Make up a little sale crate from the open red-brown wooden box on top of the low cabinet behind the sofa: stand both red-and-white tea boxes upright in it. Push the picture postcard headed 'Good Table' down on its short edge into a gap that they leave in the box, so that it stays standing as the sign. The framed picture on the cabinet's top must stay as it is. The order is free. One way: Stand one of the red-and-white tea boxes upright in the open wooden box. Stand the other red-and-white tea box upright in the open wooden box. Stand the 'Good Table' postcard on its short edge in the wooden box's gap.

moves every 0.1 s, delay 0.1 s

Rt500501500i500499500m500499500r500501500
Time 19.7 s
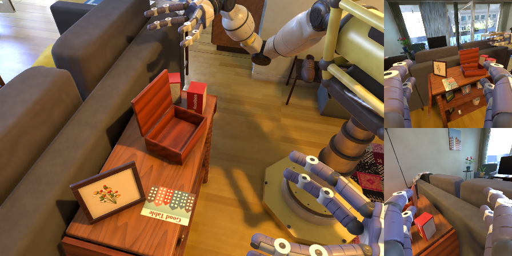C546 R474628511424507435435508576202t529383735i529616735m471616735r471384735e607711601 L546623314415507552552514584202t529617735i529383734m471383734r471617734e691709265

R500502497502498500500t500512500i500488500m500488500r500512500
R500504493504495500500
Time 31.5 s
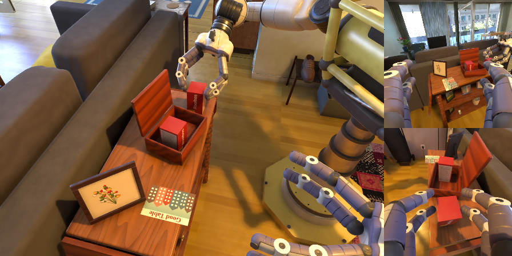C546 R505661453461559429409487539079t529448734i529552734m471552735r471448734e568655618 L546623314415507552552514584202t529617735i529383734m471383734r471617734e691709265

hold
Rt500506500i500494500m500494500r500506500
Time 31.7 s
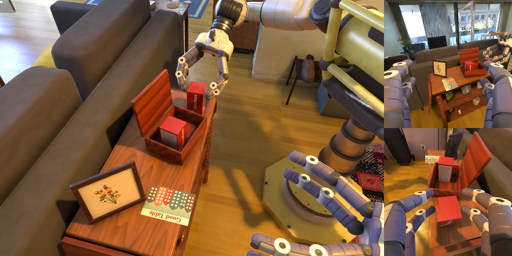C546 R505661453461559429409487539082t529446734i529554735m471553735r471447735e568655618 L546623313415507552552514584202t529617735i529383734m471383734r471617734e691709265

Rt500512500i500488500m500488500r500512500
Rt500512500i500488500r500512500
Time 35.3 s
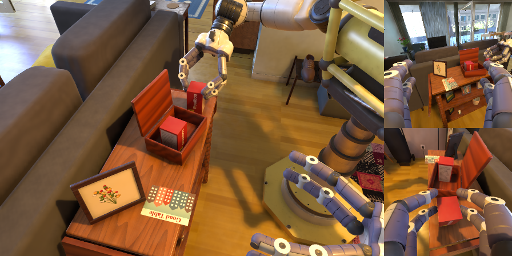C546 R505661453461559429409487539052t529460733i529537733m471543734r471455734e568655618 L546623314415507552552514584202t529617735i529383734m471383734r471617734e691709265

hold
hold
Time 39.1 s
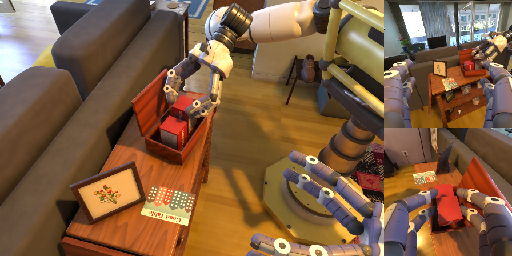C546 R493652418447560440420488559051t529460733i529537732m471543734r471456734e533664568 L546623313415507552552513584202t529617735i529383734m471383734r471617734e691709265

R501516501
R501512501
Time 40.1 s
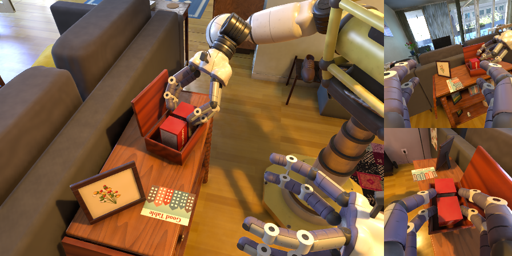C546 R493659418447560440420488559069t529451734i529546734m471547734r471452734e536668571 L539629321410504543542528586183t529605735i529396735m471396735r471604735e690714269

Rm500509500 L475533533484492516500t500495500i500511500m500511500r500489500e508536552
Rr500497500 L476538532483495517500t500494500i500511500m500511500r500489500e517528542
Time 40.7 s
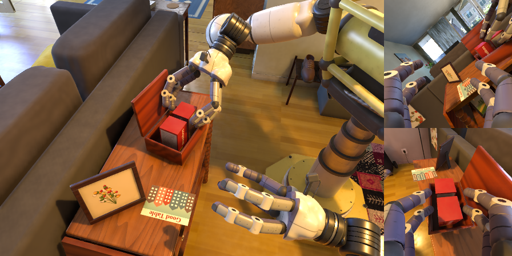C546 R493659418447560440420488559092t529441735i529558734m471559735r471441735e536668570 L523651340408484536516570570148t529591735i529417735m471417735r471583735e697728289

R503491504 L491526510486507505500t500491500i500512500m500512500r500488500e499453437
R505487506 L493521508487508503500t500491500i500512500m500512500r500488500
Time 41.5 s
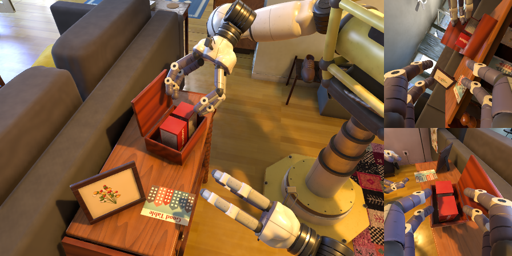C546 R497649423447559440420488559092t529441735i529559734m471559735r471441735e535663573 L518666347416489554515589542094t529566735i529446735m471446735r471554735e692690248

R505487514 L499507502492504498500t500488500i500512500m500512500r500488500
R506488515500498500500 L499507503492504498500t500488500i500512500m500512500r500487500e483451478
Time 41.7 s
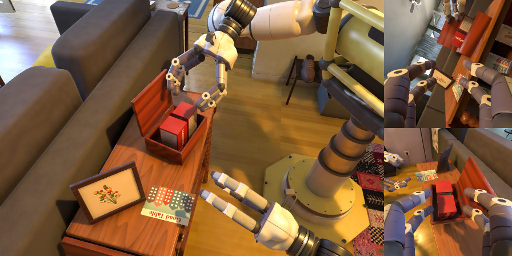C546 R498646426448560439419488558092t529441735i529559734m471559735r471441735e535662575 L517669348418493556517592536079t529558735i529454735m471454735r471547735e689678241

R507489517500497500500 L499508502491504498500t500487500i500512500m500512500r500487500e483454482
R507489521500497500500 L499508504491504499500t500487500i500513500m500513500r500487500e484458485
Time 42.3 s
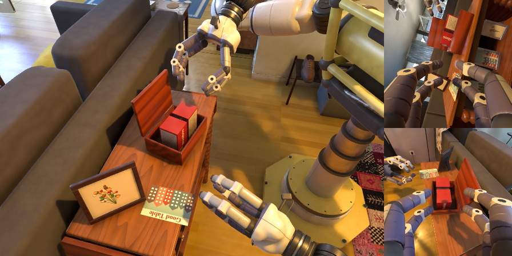C546 R503639439451560436416488553092t529441735i529559734m471559735r471441735e541656588 L517675349422503562519596519034t529533735i529473735m471473735r471526735e680655232

R506489522500497500500 L500511500494506501500t500490496i500518494m500518494r500482494
R506490521500497500500 L499512498494507502500t500495499i500506498m500506498r500494498
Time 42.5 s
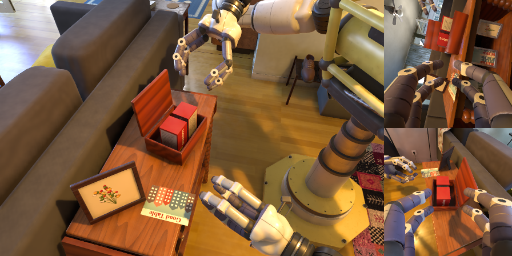C546 R504637443452560435415488551092t529441735i529559734m471559735r471441735e544654594 L517677349423504564518597516028t529529735i529475735m471475735r471525735e677648231

R506490522 L499513496494508503500t500488497i500512495m500512495r500488495e482469498
R507489524500497499500 L498514495495510504500t500501502i500490503m500490503r500510503e481476500
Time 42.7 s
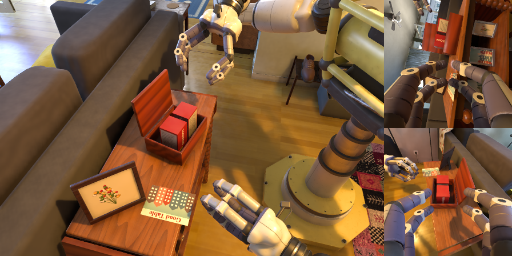C546 R506634448454559434414488549092t529441735i529559734m471559735r471441735e547652599 L517680348427505568516598510013t529523733i529485731m471485731r471515731e674641230

R509487528500496500500 L495517492495515506500e469476504
R509487529500496500500 L492519490496519508500r500511504e456474509
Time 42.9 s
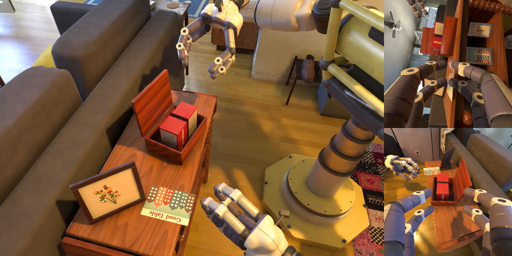C546 R508632454456559433413488547092t529441735i529559734m471559735r471441735e552649605 L517683347433504574513599506014t529522733i529482732m471482732r471517732e670637230

R507488524500497500500 L490517488497520508500e447474514
R505493516500498499500 L490512489498518507500e449483517
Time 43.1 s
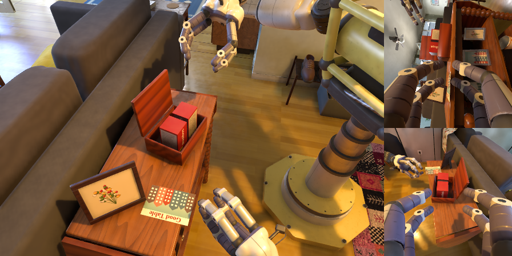C546 R510629460457559432412487545092t529441735i529559734m471559735r471441735e558645613 L516687345444502583506600502023t529524734i529476734m471476734r471524734e662632232

R502498507 L491508492499513505500
L493503496499508503500
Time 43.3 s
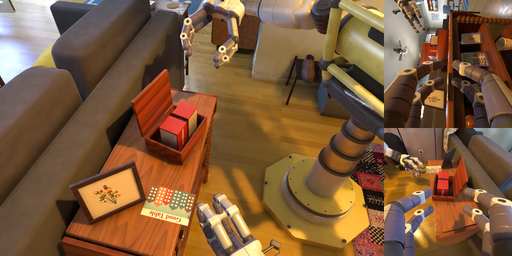C546 R511628463458560431411488544092t529441735i529559734m471559735r471441735e562643617 L515690342455501589502600500023t529525734i529476734m471476734r471524735e651628235

hold
hold
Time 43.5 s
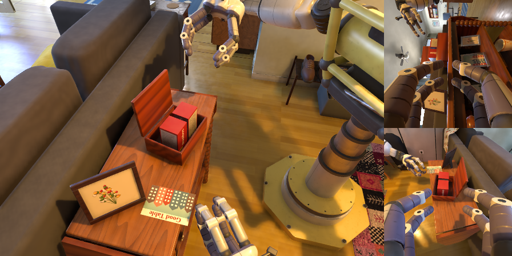C546 R511627463458560431411488544092t529441735i529559734m471559735r471441735e562643617 L514690341458500591500600500023t529525734i529476734m471476734r471524735e646628237

L500499501
hold
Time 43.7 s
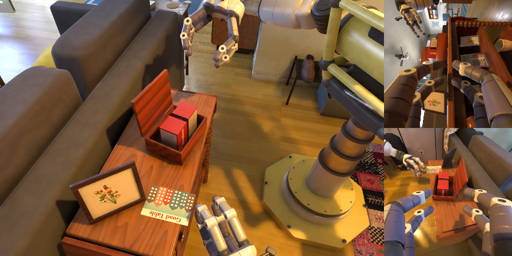C546 R511627463458560431411488544092t529441735i529559734m471559735r471441735e562643617 L514690342459500591500600500023t529525734i529476734m471476734r471524735e645628238

L499500501
L497499501
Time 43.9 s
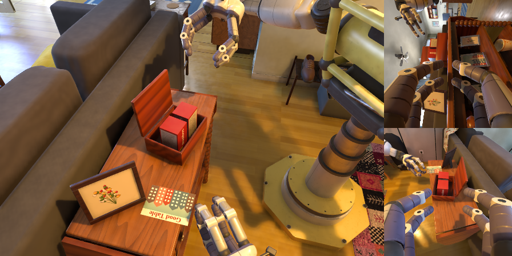C546 R511628463458560431411488544092t529441735i529559734m471559735r471441735e562643617 L514690342459501591500600499023t529525734i529476734m471476734r471524735e645628237

L495499502
L494500502
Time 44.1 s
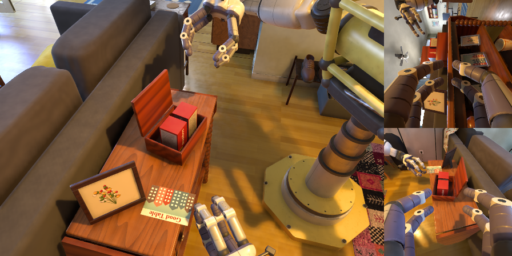C546 R511628463458560431411488544092t529441735i529559734m471559735r471441735e562643617 L513690342459501591500600499023t529525734i529476734m471476734r471524735e645628238

L494500502
L494500501501500500500
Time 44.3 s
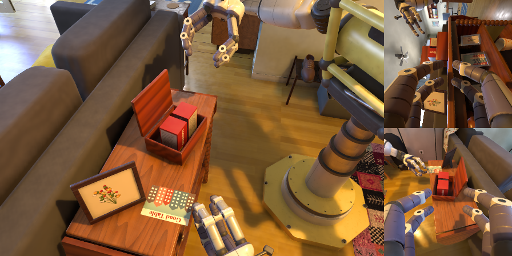C546 R511628463458560431411488544092t529441735i529559734m471559735r471441735e562643617 L512690343459501591500600499023t529525734i529476734m471476734r471524735e644628238

L494499501
L495500502500500500500
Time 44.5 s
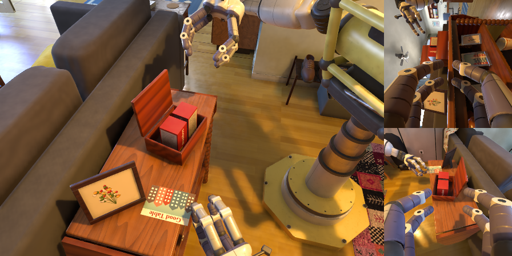C546 R511628463458560431411488544092t529441735i529559734m471559735r471441735e562643617 L511690343459500591500600500023t529525734i529476734m471476734r471524735e643629239

L495500502
L495501501
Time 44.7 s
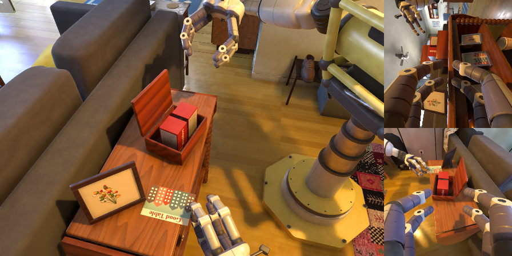C546 R511628463458560431411488544092t529441735i529559734m471559735r471441735e562643617 L509690343459500591500600500023t529525734i529476734m471476734r471524735e642629239

L494501501
L495500502
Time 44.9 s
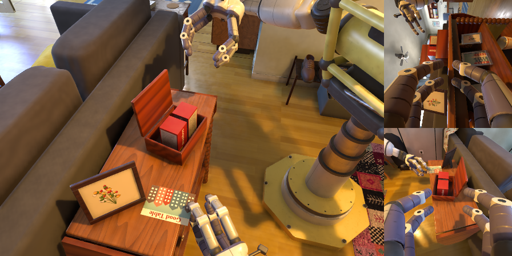C546 R511628463458560431411488544092t529441735i529559734m471559735r471441735e562643617 L508690343459500591500600500023t529525734i529476734m471476734r471524735e641629240

L496500502
L500499500
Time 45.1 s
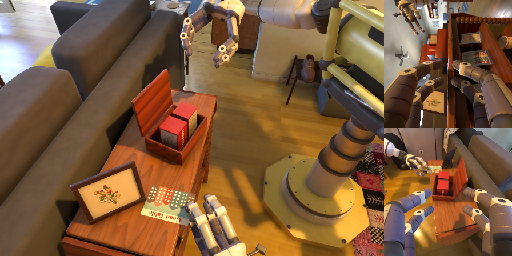C546 R511628463458560431411488544092t529441735i529559734m471559735r471441735e562643617 L507690344459500591500600500023t529525734i529476734m471476734r471524734e640629240

hold
R500500500 Lr500501500
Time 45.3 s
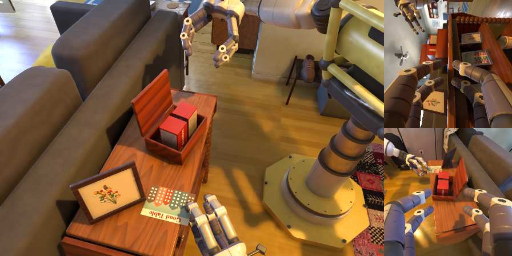C546 R511628463458560431411488544092t529441735i529559734m471559735r471441735e562643617 L508690343459500591500600500023t529525734i529476734m471476734r471524734e640629240

Lr500501500
hold
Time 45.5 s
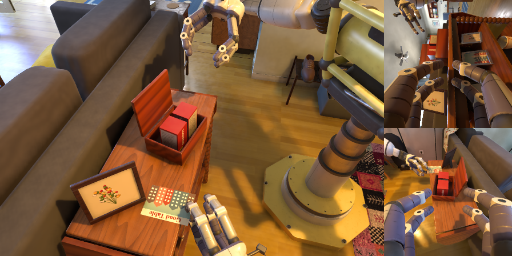C546 R511628463458560431411488544092t529441735i529559734m471559735r471441735e562643617 L507690343459500591500600500023t529525734i529476734m471476734r471524734e640629240

R500500500
Lt500495500i500504500m500504500r500496500
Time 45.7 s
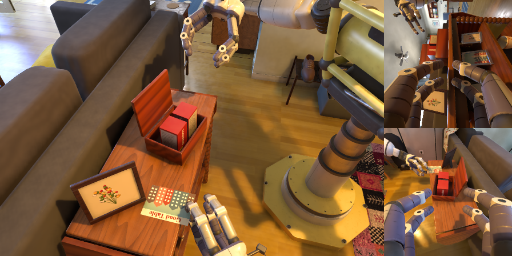C546 R511628463458560431411488544092t529441735i529559734m471559735r471441735e562643617 L507690343459500591500600500023t529525734i529476734m471476734r471524734e640629240

hold
Lt500495500i500504500m500504500r500496500
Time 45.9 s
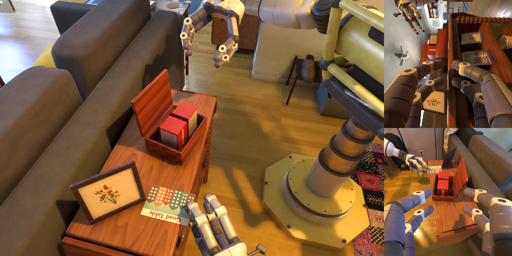C546 R511628463458560431411488544092t529441735i529559734m471559735r471441735e562643617 L508690343459500591500600500019t529522734i529477734m471477734r471523734e640629240

L500500501t500495500i500504500m500504500r500496500
Lt500495500i500504500m500504500r500496500
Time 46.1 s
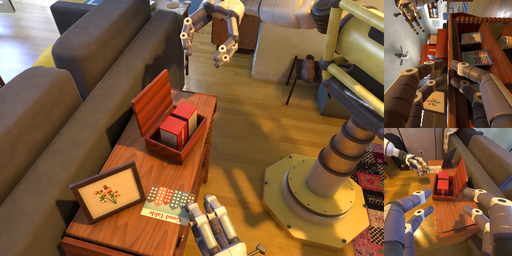C546 R511628463458560431411488544092t529441735i529559734m471559735r471441735e562643617 L508690344459500591500600500014t529519734i529480734m471480734r471521734e640629240

Lt500495500i500504500m500504500r500496500
Lt500495500i500504500m500504500r500495500
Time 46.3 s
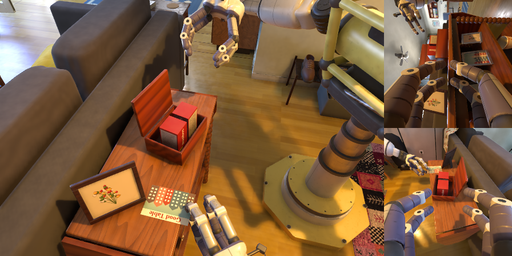C546 R511628463458560431411488544092t529441735i529559734m471559735r471441735e562643617 L508690344459500591500600500008t529515734i529482734m471482734r471519734e640629240

Lt500495500i500504500m500504500r500495500
Lt500496500i500504500m500504500r500495500
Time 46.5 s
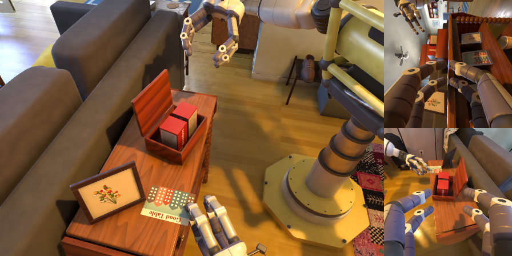C546 R511628463458560431411488544092t529441735i529559734m471559735r471441735e562643617 L508690344459500591500600500004t529513734i529484734m471484734r471517734e640629240

Li500504500m500504500r500495500
L501498500i500505500m500504500r500495500
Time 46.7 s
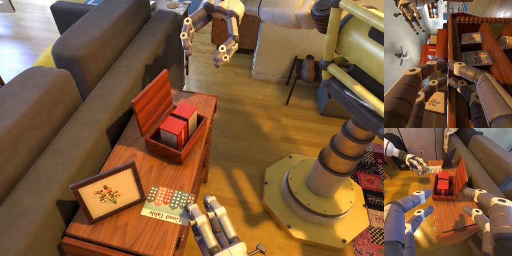C546 R511628463458560431411488544092t529441735i529559734m471559735r471441735e562643617 L508690344459500591500600500000t529510735i529486734m471487734r471513735e640629240

L507491501500499497500i500501500m500501500r500499500
L514481503500497494500t500497498i500503498m500503498r500497498
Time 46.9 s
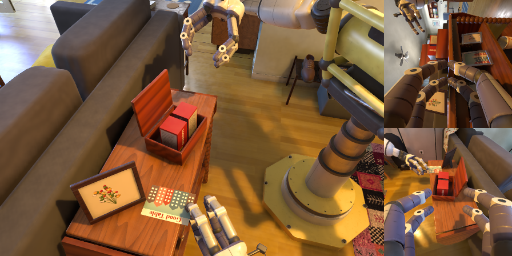C546 R511628463458560431411488544092t529441735i529559734m471559735r471441735e562643617 L508689344459500591501600500000t529510735i529488735m471488735r471512735e640629240

L518467506500495491500i500503498m500503498
L517457509500493487500t500496499i500505498m500504499r500496498
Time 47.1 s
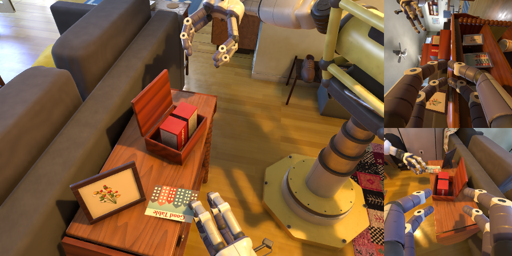C546 R511627463458560431411488544092t529441735i529559734m471559735r471441735e562643617 L511684345456502590506600501000t529510734i529487734m471488734r471512734e644626238

L511451514501491484500
L504450519502490482500t500496499e519453494
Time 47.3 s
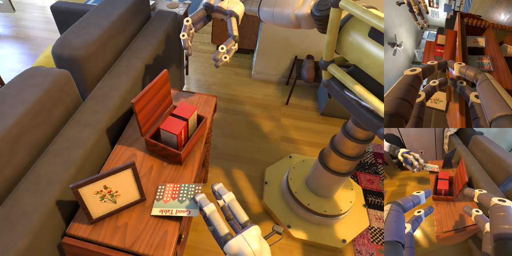C546 R511628463459559431411488544092t529441735i529559734m471559735r471441735e562643617 L514674347450507586517599502000t529509734i529487734m471489734r471512734e652619234

L497453523502489482500
L492453527503488482500
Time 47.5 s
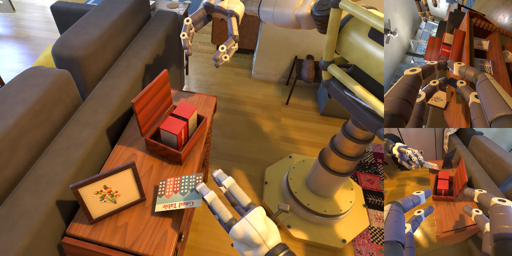C546 R511627463458559431411488544092t529441735i529559734m471559735r471441735e562643617 L515667350446511583527596505000t529509735i529487735m471489734r471512734e657609232

L490454528504488483500t500497499i500504499
L487457530505488483500
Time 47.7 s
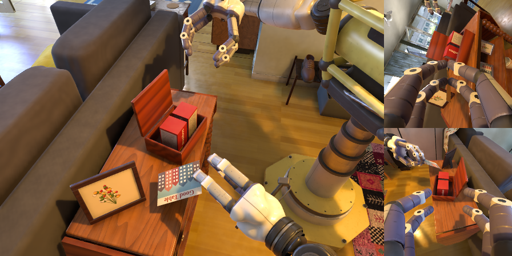C546 R511627463458560431411488544092t529441735i529559734m471559735r471441735e562643617 L512654357438518577542590512000t529509735i529487735m471489734r471512734e658600233

L486458532505488484500
L485459532506487484500t500498499i500504498
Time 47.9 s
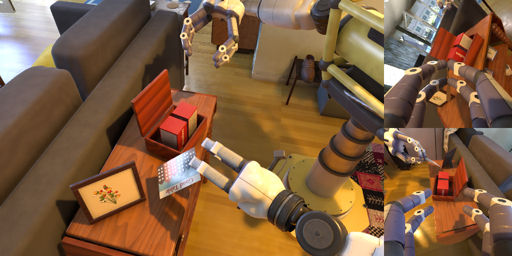C546 R511628463458560431411488544092t529441735i529559734m471559735r471441735e562643617 L510648361435523573550585518000t529509735i529487735m471489734r471512734e656592235

L485459532506486484500
L484459534507486485500
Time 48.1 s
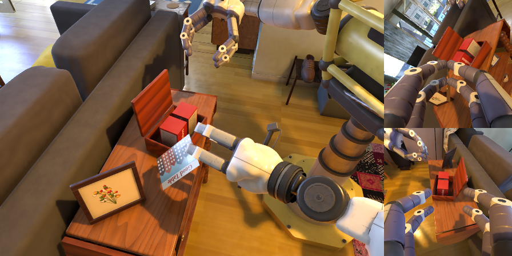C546 R511628463458560431411488544092t529441735i529559734m471559735r471441735e562643617 L507639368431528567558577527000t529509735i529487735m471489734r471512734e652584239

L483460536508486485500
L482463535509485485500
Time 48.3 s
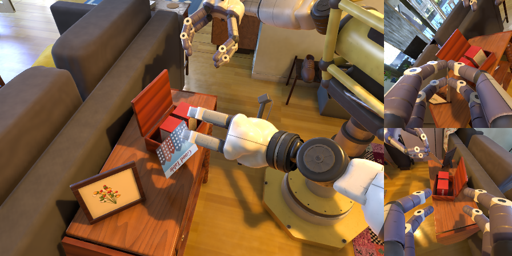C546 R511628463458560432411488544092t529441735i529559734m471559735r471441735e561643617 L502629377428535559565565540000t529509735i529487734m471489734r471512734e646578244

L482463536509485485500e466475530
L482464538510484485500e465471536
